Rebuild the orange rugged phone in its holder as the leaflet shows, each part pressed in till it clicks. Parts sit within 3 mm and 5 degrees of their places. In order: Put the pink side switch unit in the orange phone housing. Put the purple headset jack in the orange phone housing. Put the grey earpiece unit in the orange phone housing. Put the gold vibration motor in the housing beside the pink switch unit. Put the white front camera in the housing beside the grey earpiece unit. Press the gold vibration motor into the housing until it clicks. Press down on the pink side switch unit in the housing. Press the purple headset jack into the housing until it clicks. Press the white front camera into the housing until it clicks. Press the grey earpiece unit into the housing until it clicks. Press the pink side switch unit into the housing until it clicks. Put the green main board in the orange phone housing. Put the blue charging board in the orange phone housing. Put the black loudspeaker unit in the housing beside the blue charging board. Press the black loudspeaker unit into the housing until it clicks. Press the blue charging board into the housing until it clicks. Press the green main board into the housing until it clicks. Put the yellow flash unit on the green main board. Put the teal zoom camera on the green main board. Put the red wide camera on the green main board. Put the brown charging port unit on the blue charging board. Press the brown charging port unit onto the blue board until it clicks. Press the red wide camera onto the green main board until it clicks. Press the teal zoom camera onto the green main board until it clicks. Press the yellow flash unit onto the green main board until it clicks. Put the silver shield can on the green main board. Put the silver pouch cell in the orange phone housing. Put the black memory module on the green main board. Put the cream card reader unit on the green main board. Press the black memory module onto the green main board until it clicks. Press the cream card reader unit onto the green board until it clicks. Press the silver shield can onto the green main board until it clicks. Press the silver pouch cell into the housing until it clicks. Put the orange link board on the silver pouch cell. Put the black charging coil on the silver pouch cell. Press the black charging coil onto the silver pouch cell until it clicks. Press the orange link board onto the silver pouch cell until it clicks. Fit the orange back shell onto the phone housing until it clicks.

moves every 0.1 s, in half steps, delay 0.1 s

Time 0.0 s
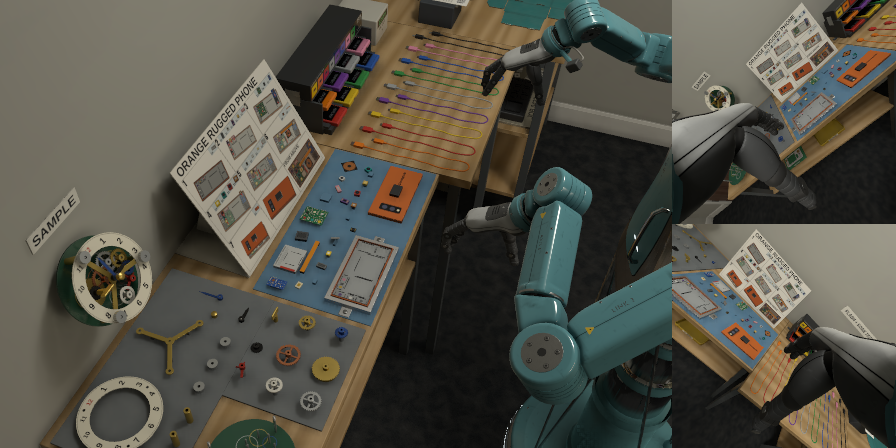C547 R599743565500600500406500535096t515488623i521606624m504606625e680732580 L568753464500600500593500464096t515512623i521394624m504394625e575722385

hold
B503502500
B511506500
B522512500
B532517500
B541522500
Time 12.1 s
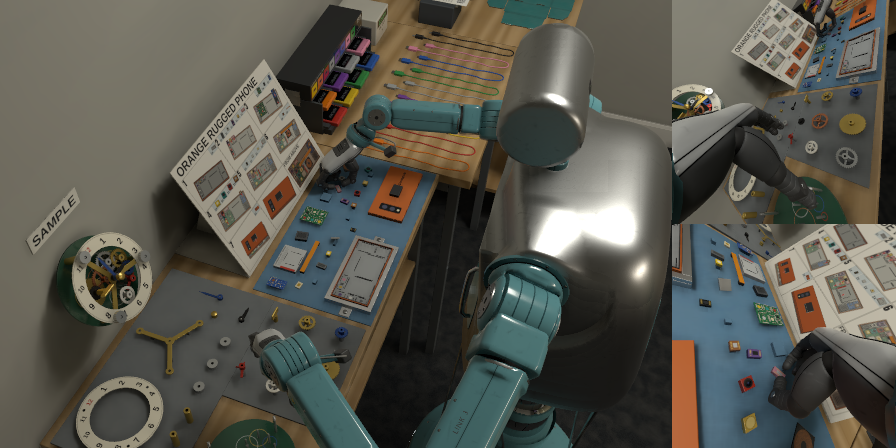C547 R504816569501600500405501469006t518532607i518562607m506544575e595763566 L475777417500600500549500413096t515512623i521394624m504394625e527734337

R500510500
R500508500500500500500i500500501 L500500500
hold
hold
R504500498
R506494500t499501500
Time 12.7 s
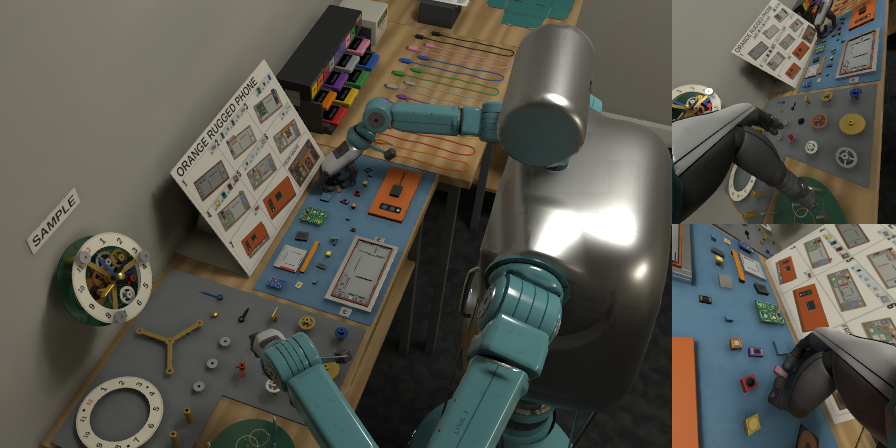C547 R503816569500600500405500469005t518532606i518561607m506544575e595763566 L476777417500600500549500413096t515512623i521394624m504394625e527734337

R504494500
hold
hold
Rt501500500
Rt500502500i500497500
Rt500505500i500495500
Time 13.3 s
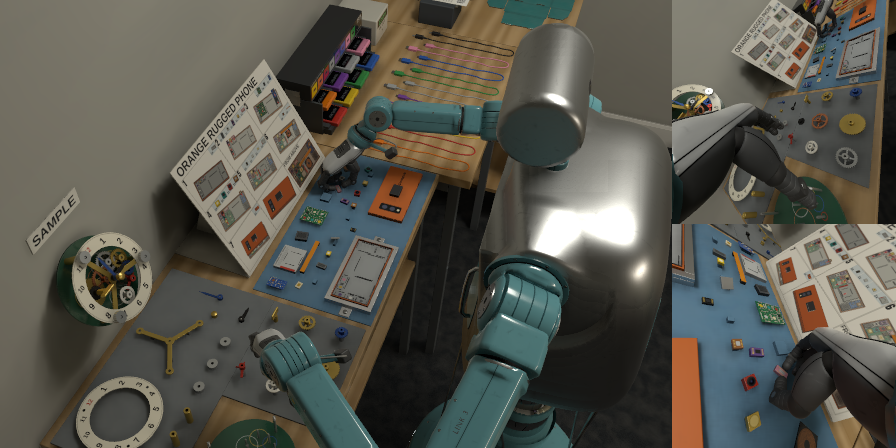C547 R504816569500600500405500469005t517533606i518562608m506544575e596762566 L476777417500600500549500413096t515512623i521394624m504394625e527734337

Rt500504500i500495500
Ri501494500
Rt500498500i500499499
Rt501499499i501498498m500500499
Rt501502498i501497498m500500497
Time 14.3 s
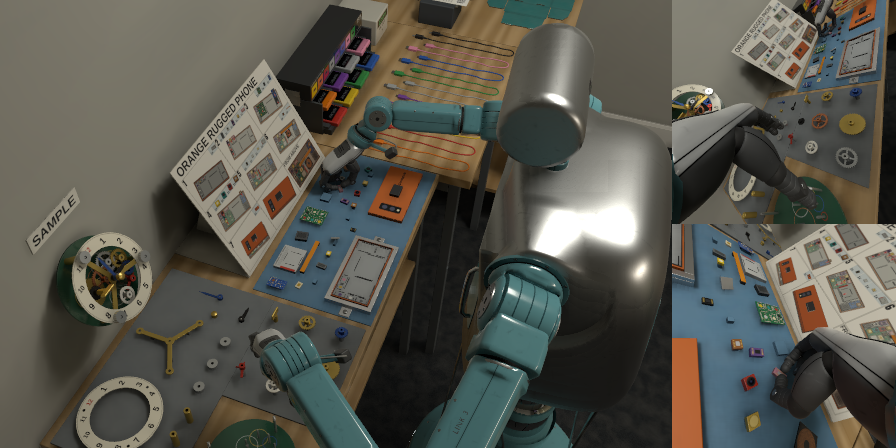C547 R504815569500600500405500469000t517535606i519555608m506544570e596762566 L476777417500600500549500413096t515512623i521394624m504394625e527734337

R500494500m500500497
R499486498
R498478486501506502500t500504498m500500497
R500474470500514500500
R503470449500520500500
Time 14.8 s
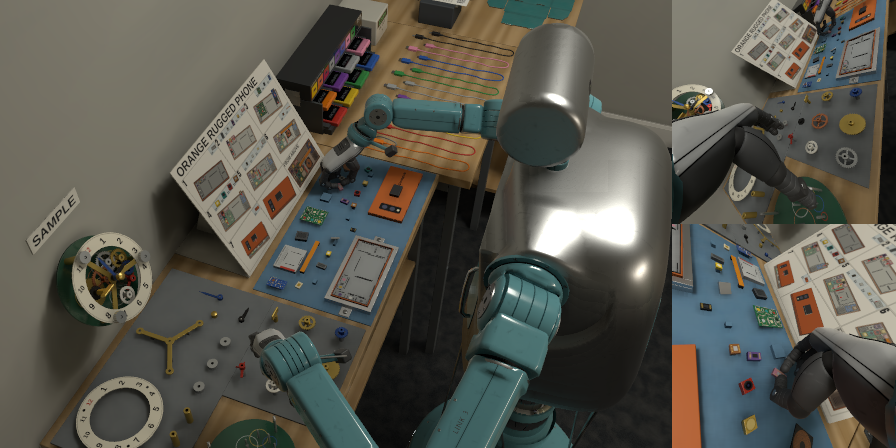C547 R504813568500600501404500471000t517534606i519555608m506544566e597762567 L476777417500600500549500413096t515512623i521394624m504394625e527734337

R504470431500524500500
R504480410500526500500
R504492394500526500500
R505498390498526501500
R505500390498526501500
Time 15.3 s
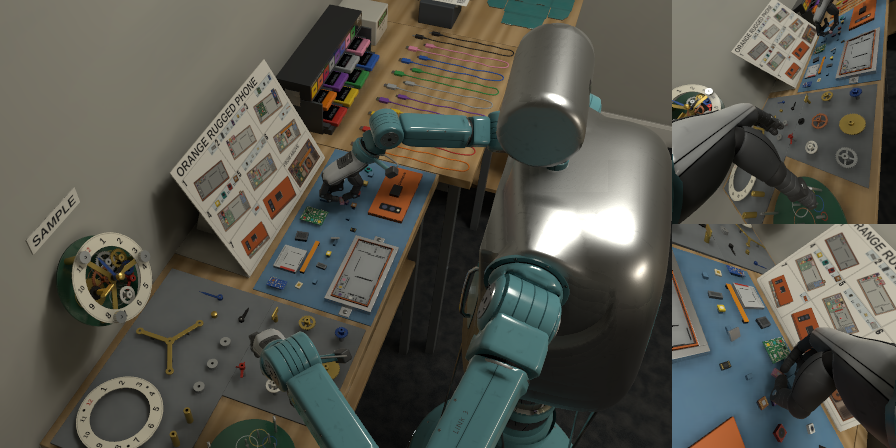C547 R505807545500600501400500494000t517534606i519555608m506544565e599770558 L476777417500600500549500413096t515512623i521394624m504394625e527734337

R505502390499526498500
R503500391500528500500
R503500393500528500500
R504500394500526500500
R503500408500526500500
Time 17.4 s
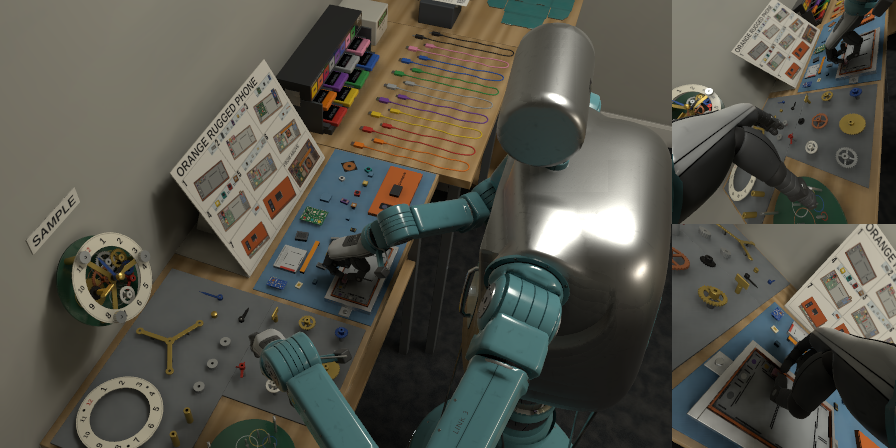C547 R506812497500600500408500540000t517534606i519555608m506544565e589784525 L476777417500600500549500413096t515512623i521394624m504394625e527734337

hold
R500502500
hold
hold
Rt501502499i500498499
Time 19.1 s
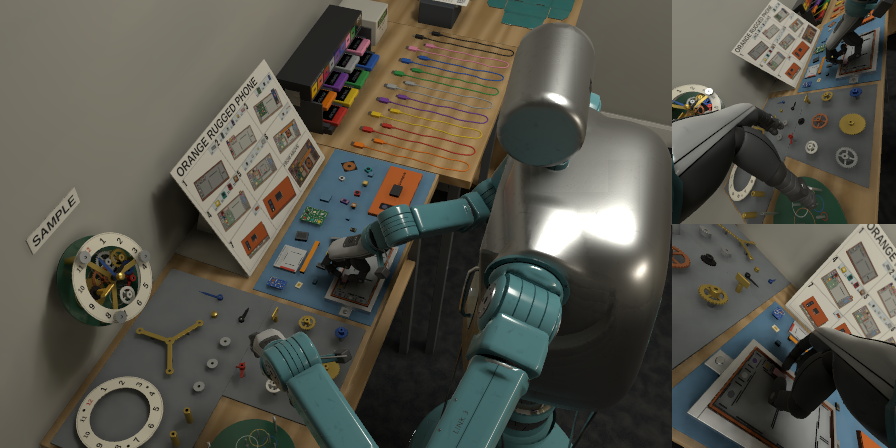C547 R507812497500600500408500540006t517531607i518560608m506544565e589784525 L476777417500600500549500413096t515512623i521394624m504394625e527734337

R499478507500492500500i500503500m500500502
R498476516500482500500t500501500i499501499m500500505
R500484530500474500500t500501500m500500506
R501494540500468500500i500499500m500500506
R502498551500464500500m500500504
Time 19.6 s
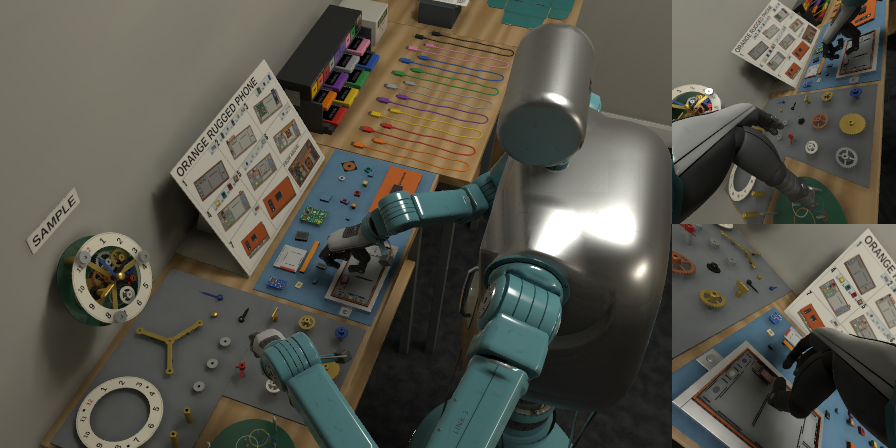C547 R507807501500600500403500526007t517531607i518563608m506543570e590782533 L476777417500600500549500413096t515512623i521394624m504394625e527734337

R500498558500462500500
R499500561500462500500m500500502
R501500560500464500500
R502500562500464500500
R502500562500464500500
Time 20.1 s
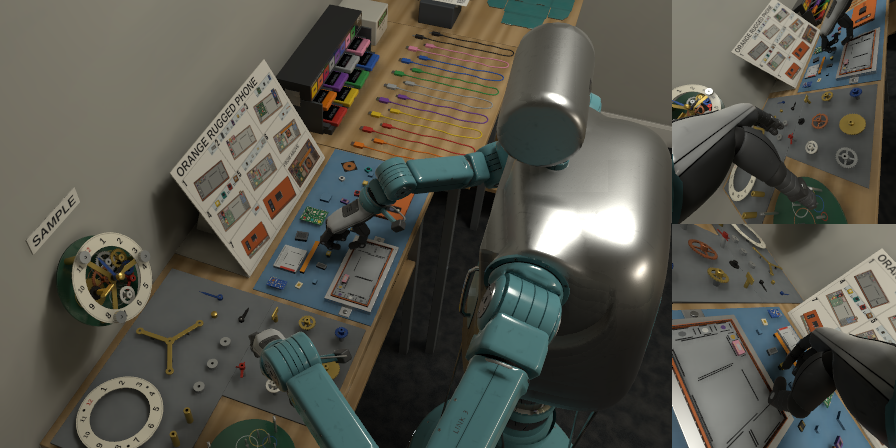C547 R507807517500600500400500491007t517531607i518563608m506543574e595774552 L476777417500600500549500413096t515512623i521394624m504394625e527734337

R502502562499462498500
R501500560497462499500
R501500560498464501500
R501500560500464500500
R502500562500464500500
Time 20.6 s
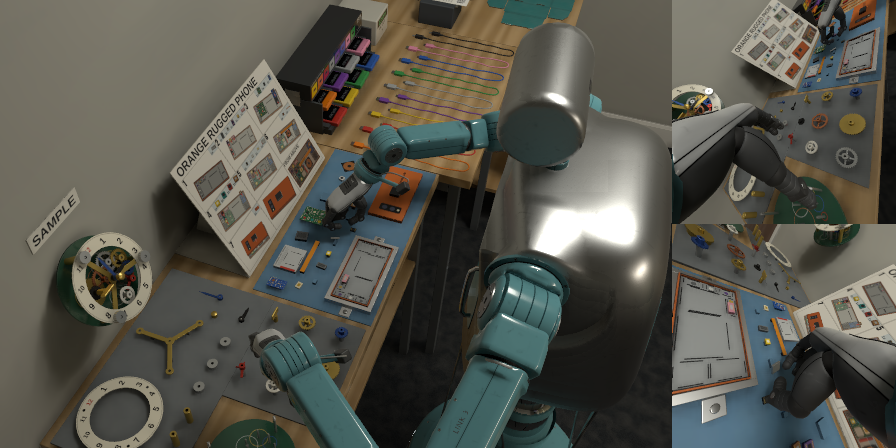C547 R507807532500600500408500461007t517531606i518563608m506543574e597765564 L476777417500600500549500413096t515512623i521394624m504394625e527734337

R501500560500462500500
R501500560500462500500
R501502560500462500500
R500502552500462500500
R500500541500464500500
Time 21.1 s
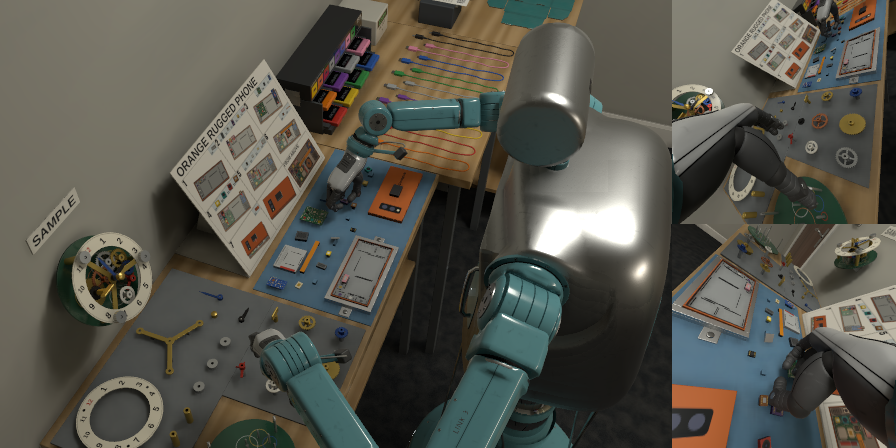C547 R507807550500600500429500430007t517531606i518563608m506543574e592756570 L476777417500600500549500413096t515512623i521394624m504394625e527734337

R501498530500468500500
R502498521500474500500
R500500511502484499500
R499502507502492499500
hold
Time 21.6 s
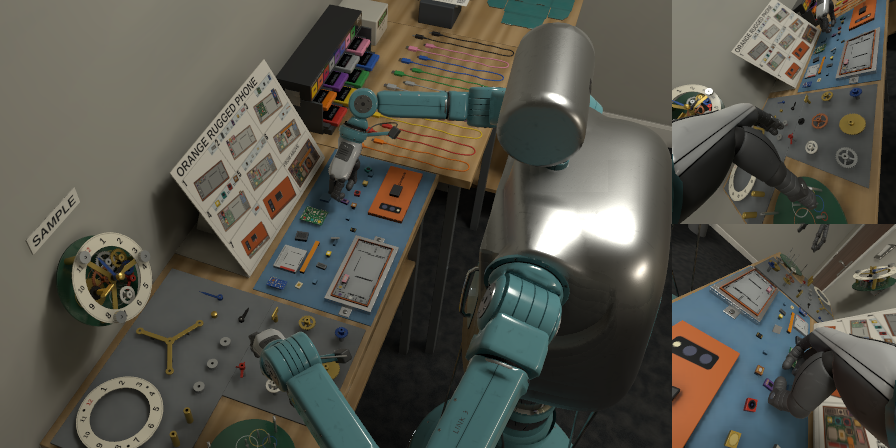C547 R508807556500600500447500415007t517531606i518563608m506543574e587755570 L476777417500600500549500413096t515512623i521394624m504394625e527734337

hold
hold
hold
hold
R501512502500502500500
R502522504500504500500
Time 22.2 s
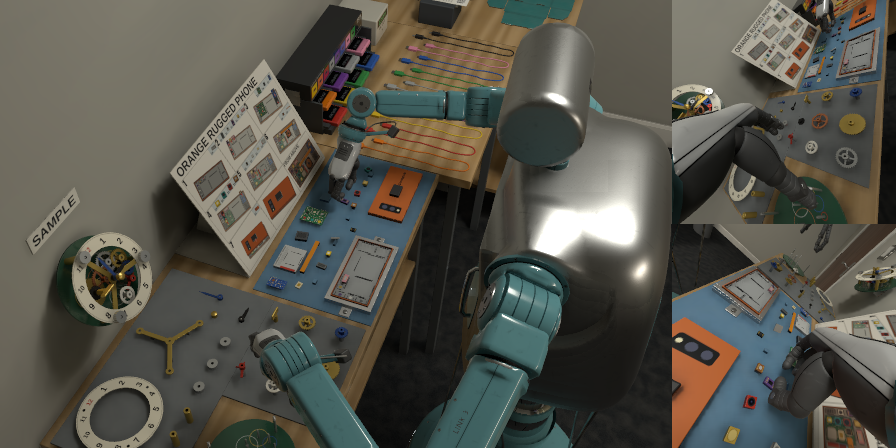C547 R507808557500600500447500415007t517531606i518563608m506543574e587755570 L476777417500600500549500413096t515512623i521394624m504394625e527734337

R502528504
R499526503
R500522500
R500518500
R500512500
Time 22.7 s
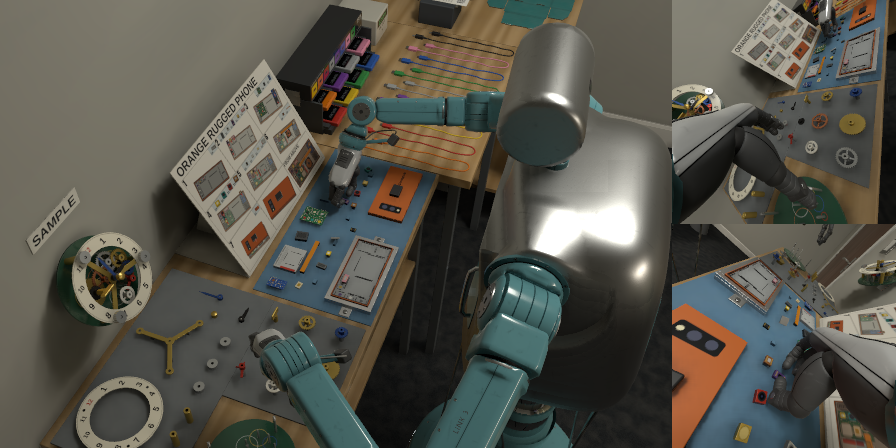C547 R508814557500600500446500416007t517531606i518563608m506543574e587757568 L476777417500600500549500413096t515512623i521394624m504394625e527734337

R500506500
hold
hold
Rt500502500i500497500
Rt500505500i500495500
Ri500495500
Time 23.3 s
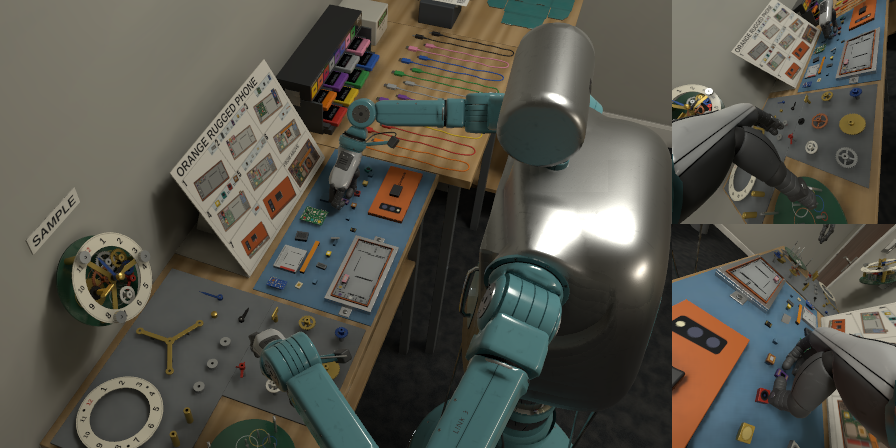C547 R508815557500600500446500416003t518533607i518560608m506543574e586757568 L476777417500600500549500413096t515512623i521394624m504394625e527734337

Ri501495500
Rt500500499
R500502500t500499498i500498498m500500499
Rt500501497i500497497m500500497
hold
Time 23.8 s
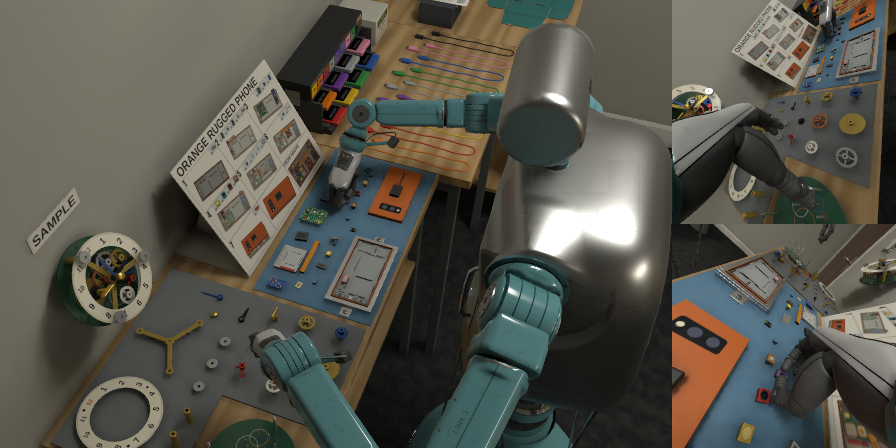C547 R508815557500600500446500416001t517534606i519557608m507543574e586757568 L476777417500600500549500413096t515512623i521394624m504394625e527734337

Rt501504499i501497499m500500497
Rm500500497
Rm500500497
R500498500m500500497
R500494500
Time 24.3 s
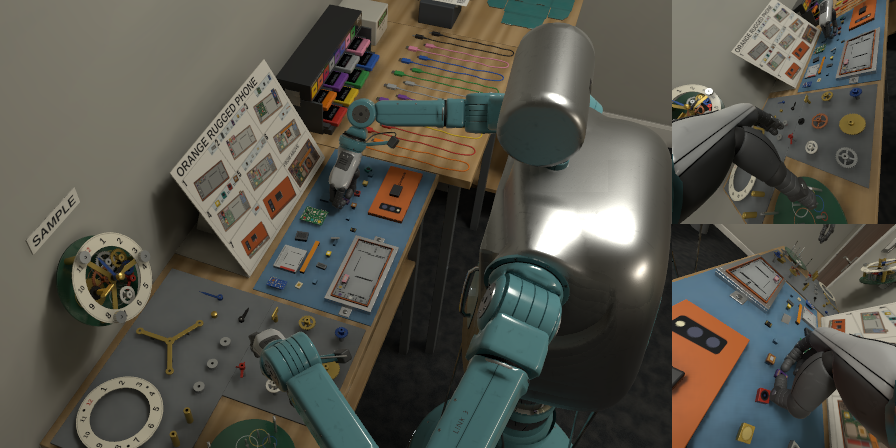C547 R508815557500600500446500416001t518534606i519557608m507543569e586757568 L476777417500600500549500413096t515512623i521394624m504394625e527734337

R500486500i500496498m500500497
R500478500
R499474498
R499470487m500501499
R499470470500498500500
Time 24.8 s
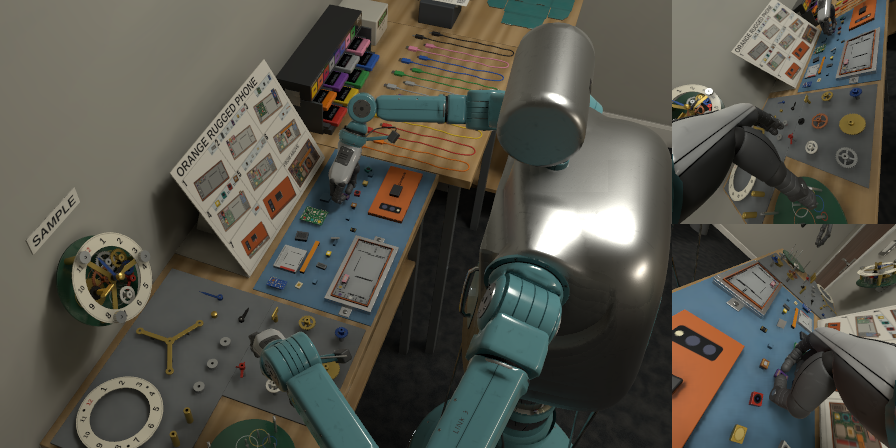C547 R507809556500600500446500416001t518534606i518557608m507544565e587756569 L476777417500600500549500413096t515512623i521394624m504394625e527734337

R498478449500496500500
R497490430500494500500
R495498409500494500500
R493502395500494500500
R494500390498494501500
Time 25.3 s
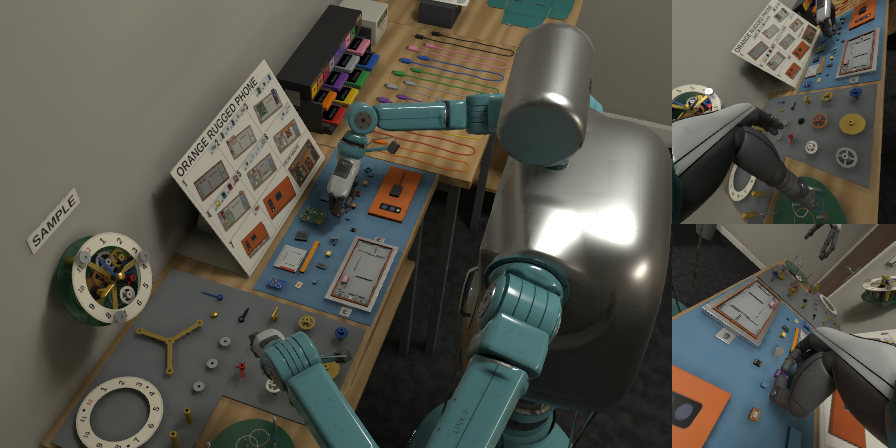C547 R507807539500600501450501414001t518534606i518557608m507544565e587758567 L476777417500600500549500413096t515512623i521394624m504394625e527734337

R494500390498494501500
R494500390500494500500
R494500390500494500500
R494498390500494500500e462514461
R493500393500494500500
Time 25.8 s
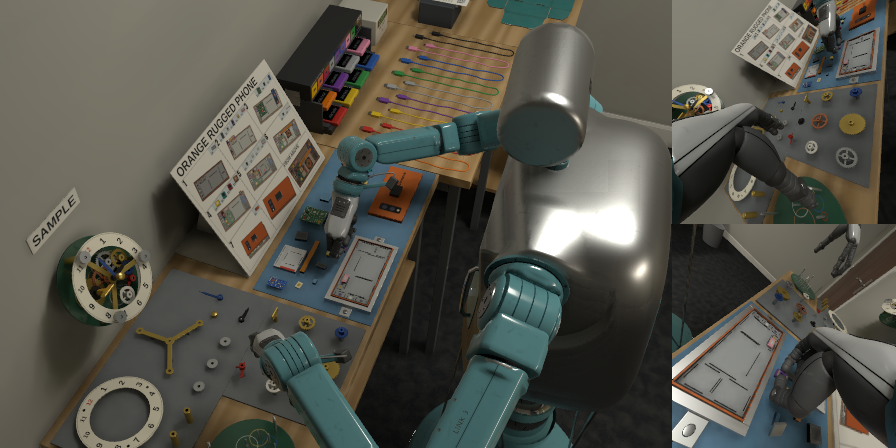C547 R505807506500600501455501411001t518534606i518557608m507544565e578764556 L476777417500600500549500413096t515512623i521394624m504394625e527734337

R494500407498494501500
R497500424498494501500
R499502444500496500500 L500500500
R497504462500496500500
R499504477
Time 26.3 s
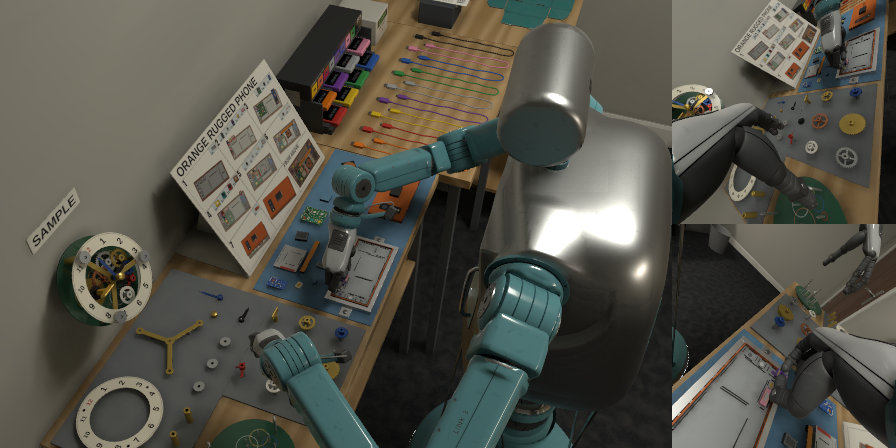C547 R504807488500600500459500409002t518534606i518557608m507544565e571767548 L476777417500600500549500413096t515512623i521394624m504394625e527734337

R499504487
hold
hold
R500500500
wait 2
R500510500
R500518500499498498500
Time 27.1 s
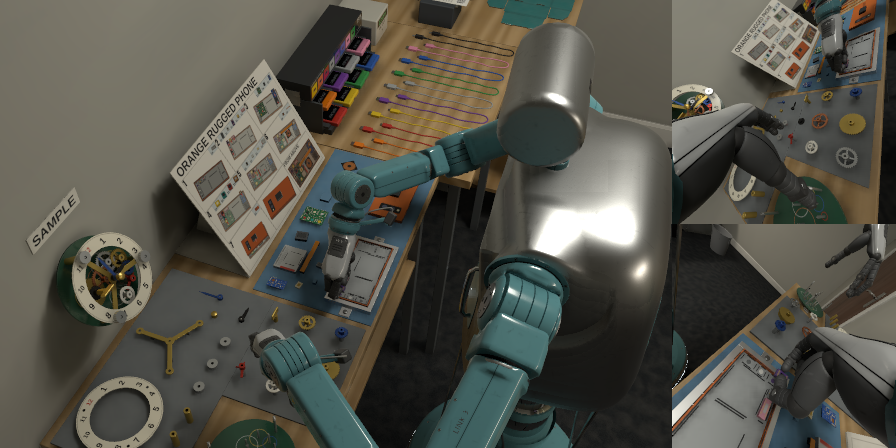C547 R503808485500600500460500408002t518534606i518557608m507544565e570767546 L476777417500600500549500413096t515512623i521394624m504394625e527734337

R500518500
R500514500500498500500
R500512500
hold
R500502500
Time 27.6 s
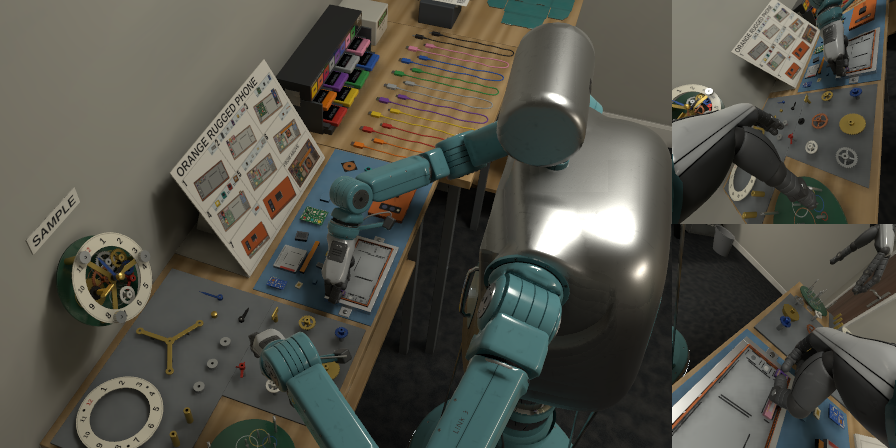C547 R503812485501600500461500408002t518534606i518557608m507544565e571768545 L476777417500600500549500413096t515512623i521394624m504394625e527734337

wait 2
Rt500502499i500498499
Rt500501500i500499500
Rt500499500i500501500
Rt500498500i500502500
Rt500497500i500503500
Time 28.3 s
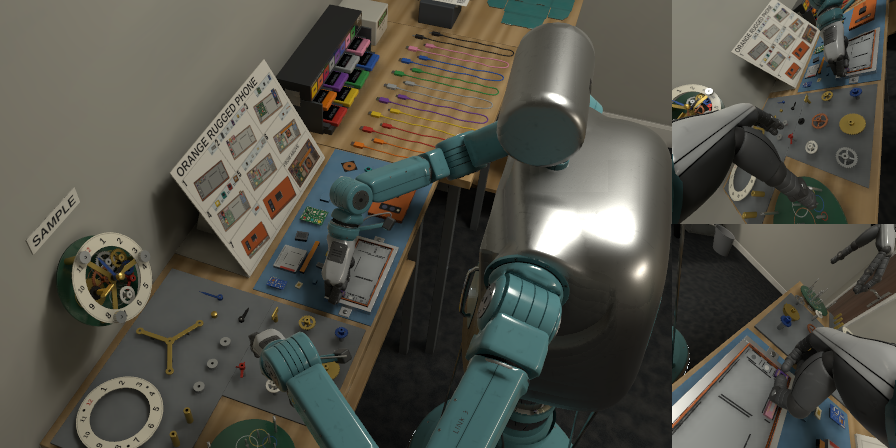C547 R503812485500600500461500408002t518534606i518557608m507544565e571768545 L476777417500600500549500413096t515512623i521394624m504394625e527734337

Ri499505500m500499504
Rm500500506
Rm500500506
Rm500500505
hold
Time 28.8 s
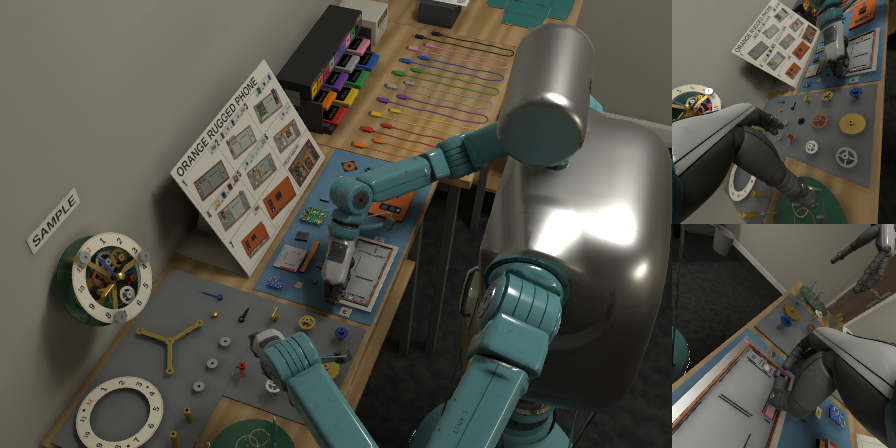C547 R503812485500600500461500408007t518531607i518563608m507544570e571768545 L476777417500600500549500413096t515512623i521394624m504394625e527734337

hold
R500494500t500498500i500502500m500500502
R498486505
R491480519500492500500
R482476540500484500500
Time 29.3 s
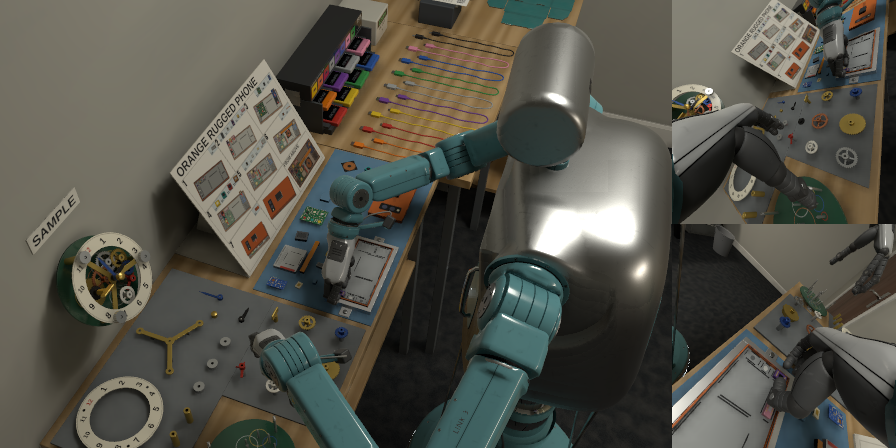C547 R503810486500600500461500408009t518530606i518564608m507544574e570768545 L476777417500600500549500413096t515512623i521394624m504394625e527734337

R467484568500476500500
R459494584500472500500
R463498574500472500500
R474498552500476500500
R483500533500484500500
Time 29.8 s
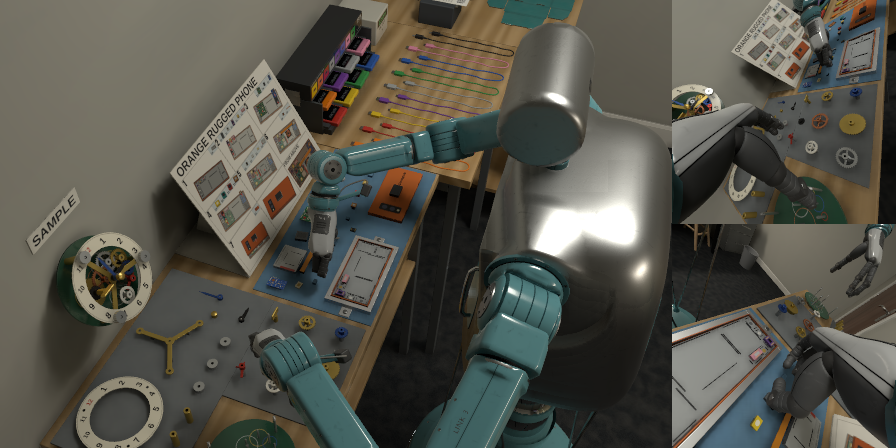C547 R495807502501600500481500402010t518529607i518565608m507544574e563760549 L475777417500600500549500413096t515512623i521394624m504394625e527734337

R491500519
hold
hold
hold
hold
hold
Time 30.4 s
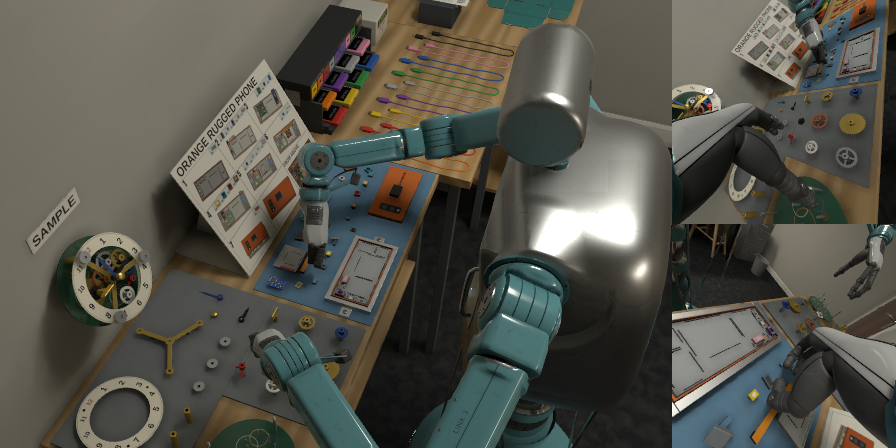C547 R493807507501600500488500401010t518529607i518565608m507544574e560757548 L476777417500600500549500413096t515512623i521394624m504394625e527734337

R500504500500490500500t500499500i500501500
R502506499501480502500
R502512499501478502500t499499500
R502520499500480500500
R502524499500488500500
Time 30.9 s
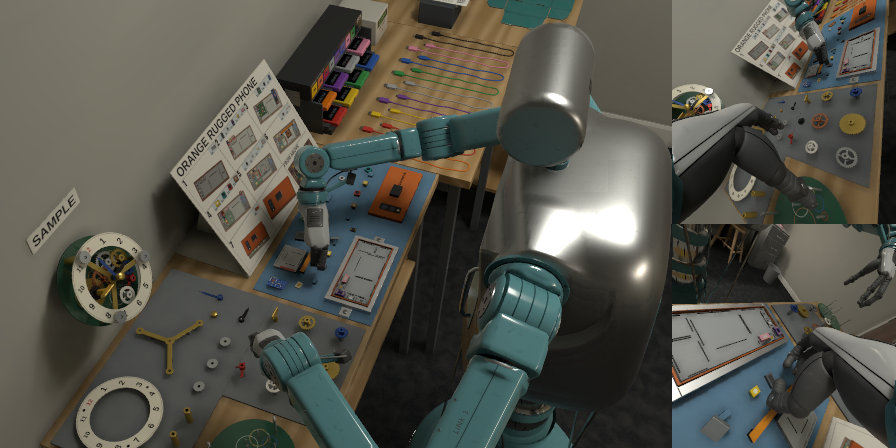C547 R493809507500600500501500400011t518528606i518566608m507544575e558756546 L476777417500600500549500413096t515512623i521394624m504394625e527734337

R502526499
R500522500
R500518500
R500512500
R500508500
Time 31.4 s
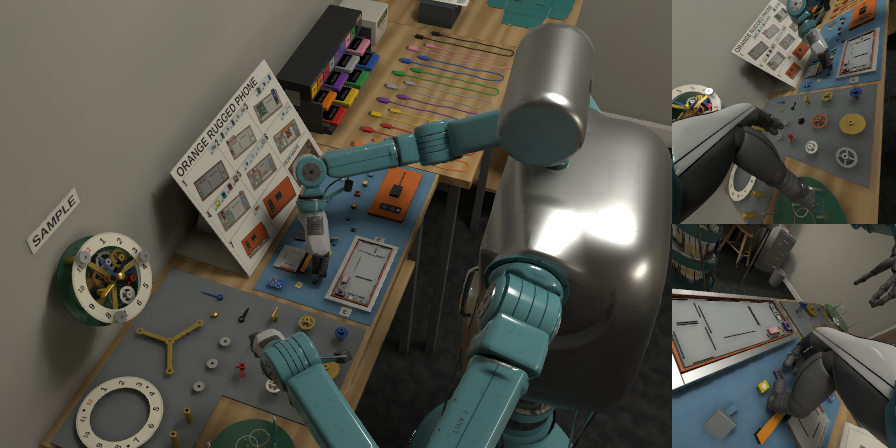C547 R493815507500600500505500400011t517528606i518566608m507544575e557757544 L476777417500600500549500413096t515512623i521394624m504394625e527734337

hold
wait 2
Rt500505500i500495500
hold
Ri501494500
Ri501494500
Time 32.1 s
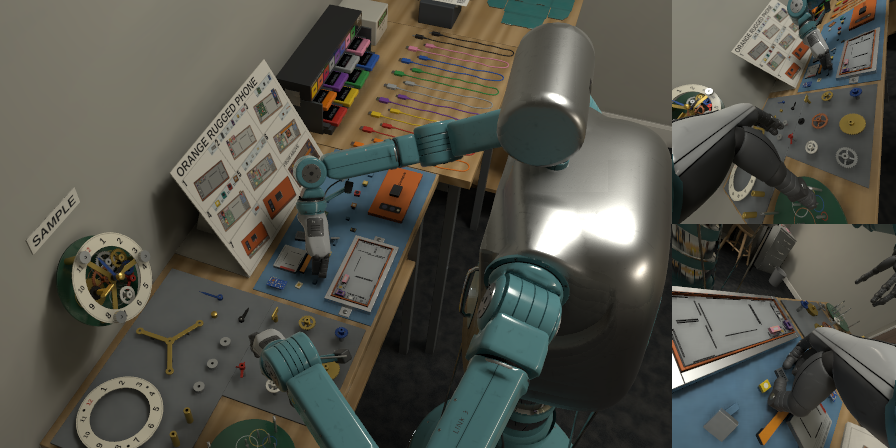C547 R493815507500600500505500400005t517532607i518561608m507544574e557757543 L476777417500600500549500413096t515512623i521394624m504394625e527734337

Ri501494500
Rt500502500i500494500
Rt501499499i500499499
Rt501502498i501498497m500500497
hold
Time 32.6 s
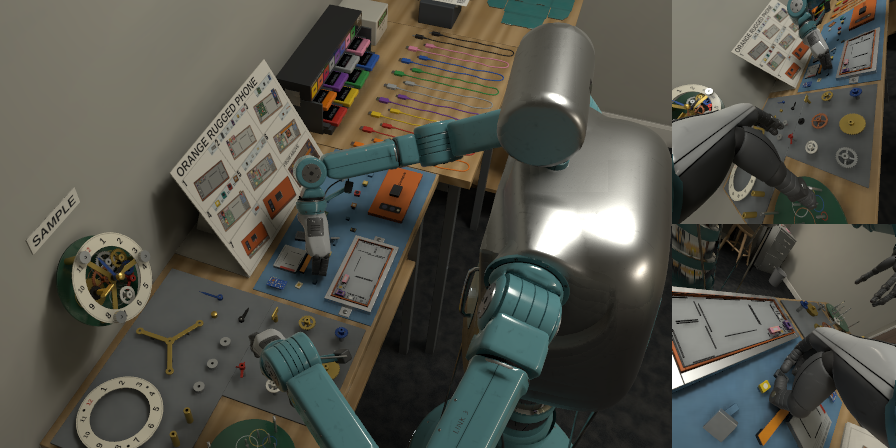C547 R493815507500600500505500400002t517532606i519556608m507544574e557757543 L476777417500600500549500413096t515512623i521394624m504394625e527734337

Rt500504499i500496499m500500497
Rm500500497
Rt500502499m500500497
Ri501496498m500500497
R500498500m500500497
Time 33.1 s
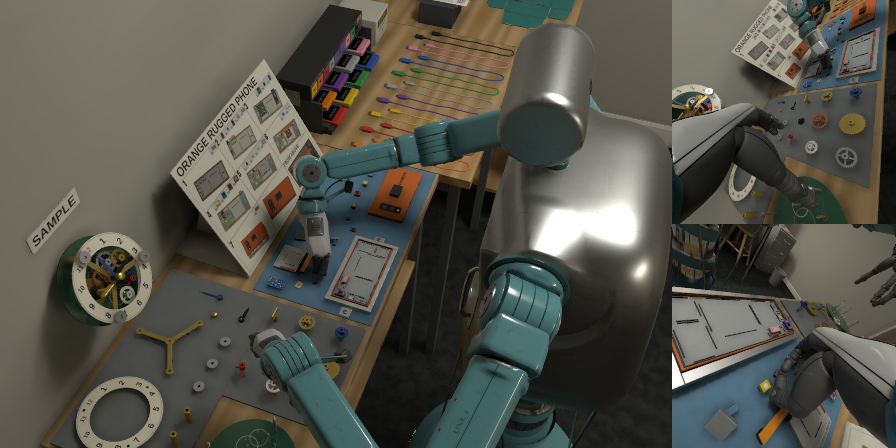C547 R493815507500600500505500400001t518533607i518556608m507544570e557757543 L476777417500600500549500413096t515512623i521394624m504394625e527734337

R500492500
R506484493500504500500m500500497
R517476478500510500500
R536472457500520500500
R553468435500528500500
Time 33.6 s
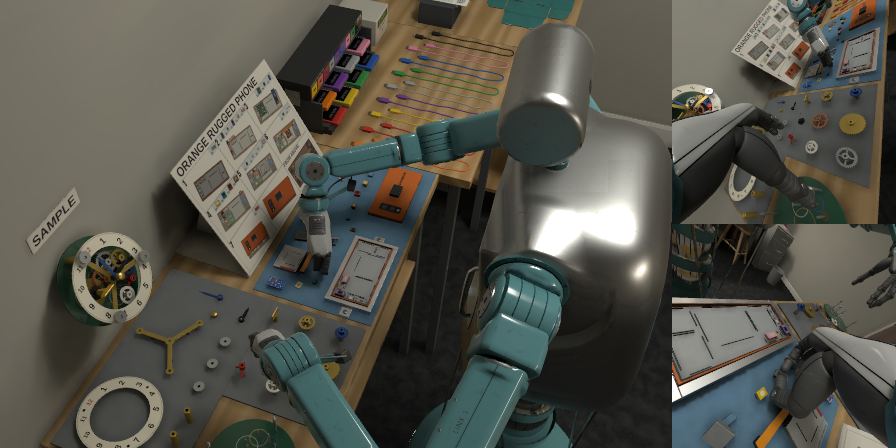C547 R495812505500600500501500400001t518533607i519556608m507544565e559758545 L475777417500600500549500413096t515512623i521394624m504394625e527734337

R563472422500530500500
R567484421499532498500
R558494431497530499500
R541500448497526499500
R527504465498518501500
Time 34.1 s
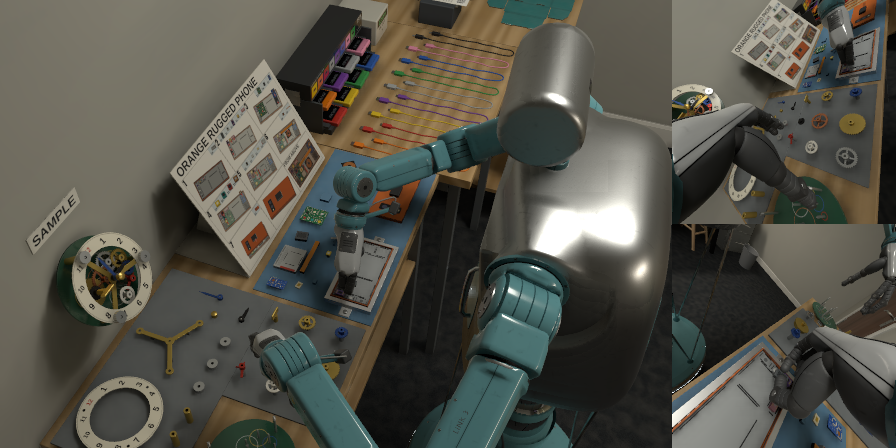C547 R510807486500600501474501403001t518533607i519556608m507544565e573767549 L476777417500600500549500413096t515512623i521394624m504394625e527734337

R516504481500510500500
R509504490499504498500
hold
hold
hold
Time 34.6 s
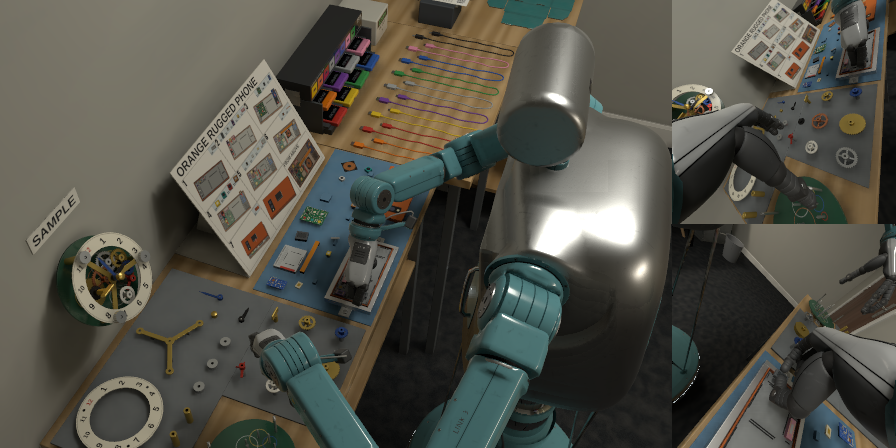C547 R515808481500600500465500406001t518533607i519556608m507544565e576770547 L476777417500600500549500413096t515512623i521394624m504394625e527734337

hold
hold
R500508500501506502500
R500518500501510502500
R500518500500508500500
R500514500
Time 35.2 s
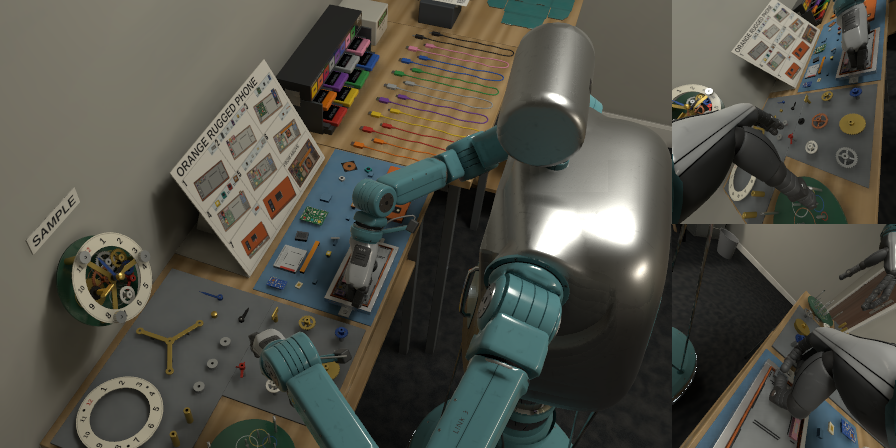C547 R515810481500600500461500408001t518533607i519556608m507544565e578771547 L476777417500600500549500413096t515512623i521394624m504394625e527734337

R500510500
R500506500
Rm500501500
R500502500
hold
hold
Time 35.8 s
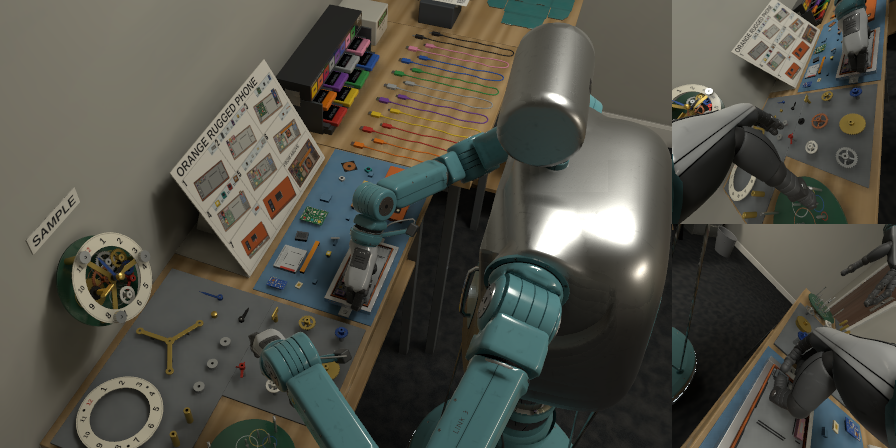C547 R514812481500600500461500408002t518534607i519556608m507545565e578771547 L476777417500600500549500413096t515512623i521394624m504394625e527734337

Ri500497498
Rt500501499i500499499
Rt500499500i500501500
Rt500498500i500501500
Rt500497500i500502500
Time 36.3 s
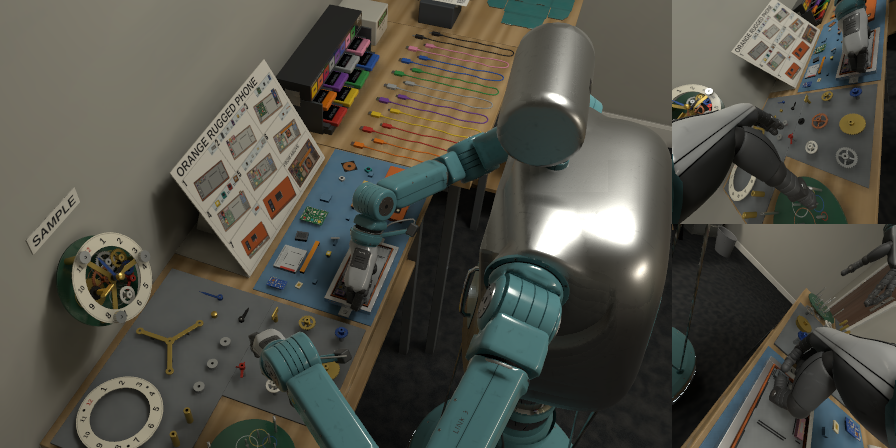C547 R515812481500600500461500408003t518533606i519557608m507545565e578771547 L476777417500600500549500413096t515512623i521394624m504394625e527734337

Rt500497500i500503500
Rt500497500i500504500
Rt500499500i500504500m500500501
Rt500501500i499503500m500499505
Rm500499507
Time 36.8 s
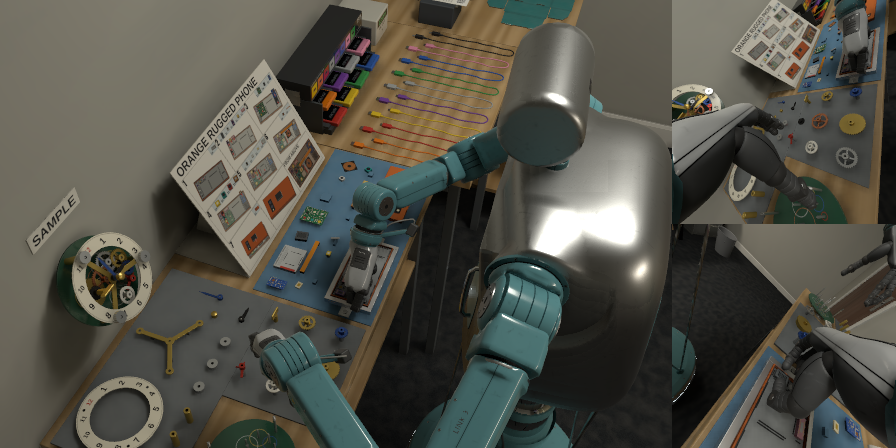C547 R515812481500600500461500408008t518530606i518562608m507544567e578771547 L476777417500600500549500413096t515512623i521394624m504394625e527734337

hold
Rm499500504
Rm499500503
R500498500
R500492500m500500501
R501486502
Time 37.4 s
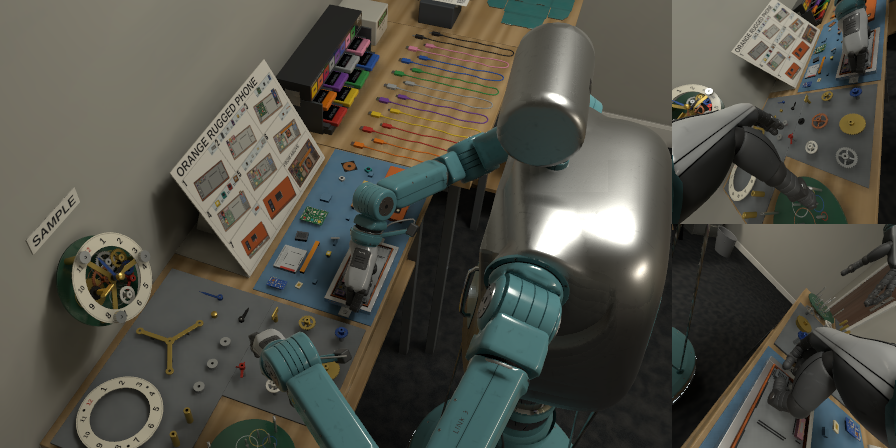C547 R515812481500600500461500408007t518531606i518563608m506543574e578771547 L476777417500600500549500413096t515512623i521394624m504394625e527734337

R500480511500508500500
R501476523500518500500
R503480540500528500500
R504486552500534500500
R504492568500536500500
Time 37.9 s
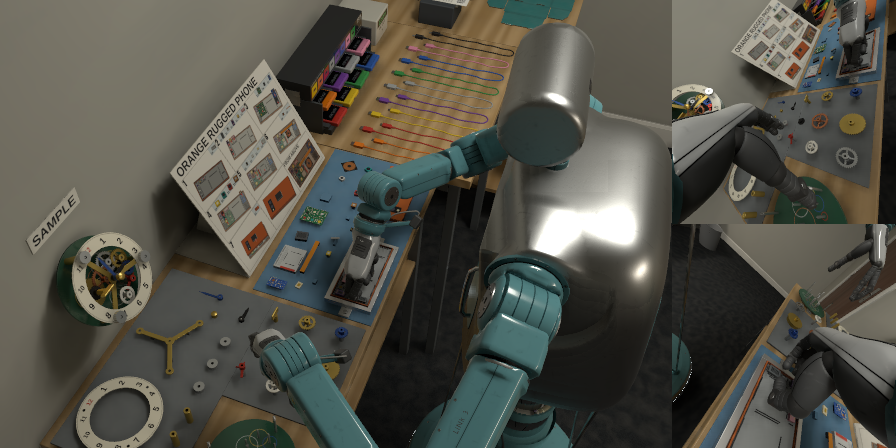C547 R515807486500600500450500414007t518531606i518563608m506543574e581771550 L475777417500600500549500413096t515512623i521394624m504394625e527734337

R505498580500536500500
R506500584500536500500
R506500584500536500500
R506500582500536500500
R504500583500536500500
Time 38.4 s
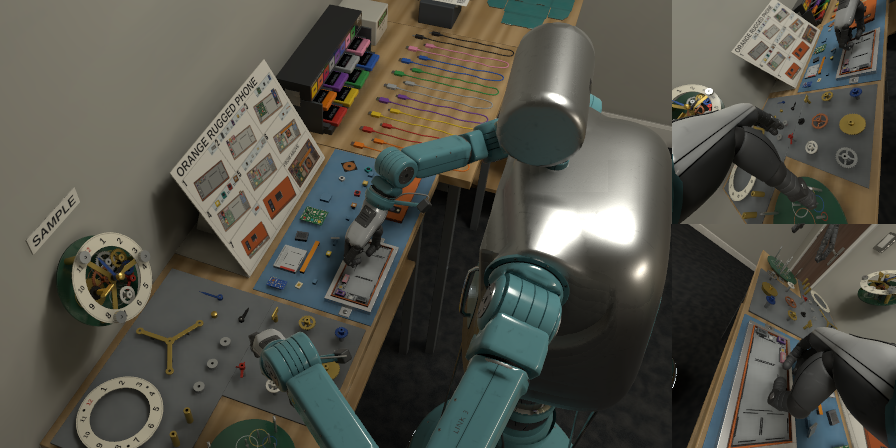C547 R517806509500600500422500438007t518531606i518563608m506543574e597768561 L476777417500600500549500413096t515512623i521394624m504394625e527734337

R505500585500536500500
R506500584502538499500
R506500584502538499500
R506500582500536500500
R504500583501536502500
